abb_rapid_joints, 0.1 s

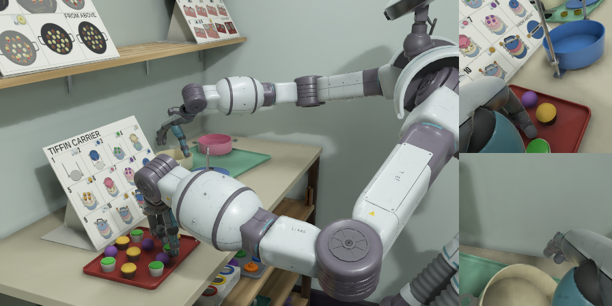R joints 96 40 -73 74 39 -78 74, 937 -340 71, 1 0 -100, 78 -62 0, 119, tips 21 -37 138, 30 152 138, 6 152 139. L joints 60 53 -31 95 82 -75 -21, 703 331 35, -18 -7 -98, -68 72 8, 28, tips 21 -24 153, 22 -92 155, 8 -54 93. Torso joints 459. Base. Camera 280 1416 635, 23 -93 -29, -97 -24 1
T_ROB_R: MoveAbsJ [96.0,39.5,-73.2,73.7,39.1,-78.1,74.5], vmax, fine, tool0;
T_ROB_R: g_MoveTo 119.0;
T_ROB_R: Set_thumb [21.3,-37.2,138.0];
T_ROB_R: Set_index [29.9,151.5,138.1];
T_ROB_R: Set_middle [5.6,152.4,139.2];
T_ROB_L: MoveAbsJ [59.9,53.0,-30.8,95.0,81.8,-74.5,-21.1], vmax, fine, tool0;
T_ROB_L: g_MoveTo 28.2;
T_ROB_L: Set_thumb [21.4,-24.3,153.1];
T_ROB_L: Set_index [22.1,-91.6,154.5];
T_ROB_L: Set_middle [8.5,-54.3,92.9];
Set_torso [458.9];
Set_base [0.0,0.0,0.0];

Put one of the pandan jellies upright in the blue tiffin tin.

T_ROB_R: Set_thumb [21.4,-37.3,137.9];
T_ROB_R: Set_index [29.8,151.9,138.2];
T_ROB_R: Set_middle [5.7,152.4,139.1];
T_ROB_L: MoveAbsJ [59.7,53.0,-30.8,95.0,81.7,-74.3,-21.2], vmax, fine, tool0;
T_ROB_L: g_MoveTo 28.5;
T_ROB_L: Set_thumb [21.3,-25.3,153.1];
T_ROB_L: Set_index [22.0,-91.8,154.5];
T_ROB_L: Set_middle [8.4,-54.3,93.4];
Set_base [0.0,-0.2,0.0];
